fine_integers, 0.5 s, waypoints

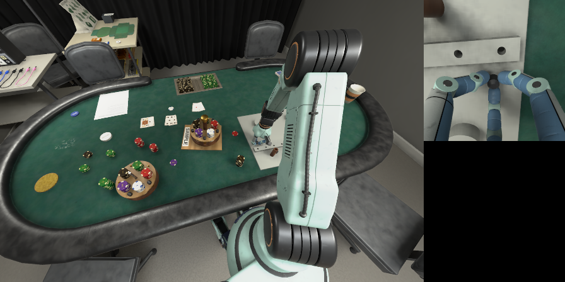R 344 -264 784, -1 0 -100, 74 68 0, 15, tips 0 -16 146, 12 7 147, -14 8 147. Base. Camera 39 179 1477, 51 -25 -83, -44 -90 0
34370,-26384,78372,-12604,-28711,0,1534,0,-1628,14643,1229,716,14673,-1434,817,14683,0,0,0

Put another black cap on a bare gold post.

34373,-26387,78994,-12604,-28711,0,0,0,589,13376,-1526,-868,12541,1371,-777,12622,11,-10,2
